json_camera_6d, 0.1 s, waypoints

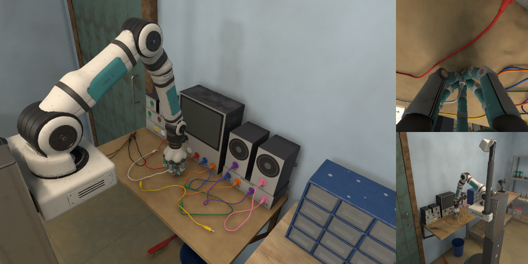R -108 184 1204, -6 83 55, 29 54 -79, 6, tips 0 -12 145, 16 -5 144, 7 9 146, -4 8 144, -9 -2 144. Base. Camera 853, 7 -83 -55
{"arm": {"position": [-0.108, 0.184, 1.204], "rotation": [0.955, -0.109, 0.276, 0.290, 0.540, -0.790], "gripper": 0.006, "thumb": [0.000, -0.012, 0.145], "index": [0.016, -0.005, 0.144], "middle": [0.007, 0.009, 0.146], "ring": [-0.004, 0.008, 0.144], "little": [-0.009, -0.002, 0.144]}, "base": [0.000, 0.000, 0.000]}

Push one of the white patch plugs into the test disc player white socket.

{"arm": {"position": [-0.109, 0.184, 1.204], "rotation": [0.955, -0.106, 0.278, 0.290, 0.540, -0.790], "gripper": 0.004, "thumb": [0.000, 0.001, 0.137], "index": [0.000, 0.000, 0.134], "middle": [-0.005, -0.007, 0.132], "ring": [0.007, -0.007, 0.132], "little": [0.006, 0.003, 0.132]}, "base": [0.000, 0.000, 0.000]}
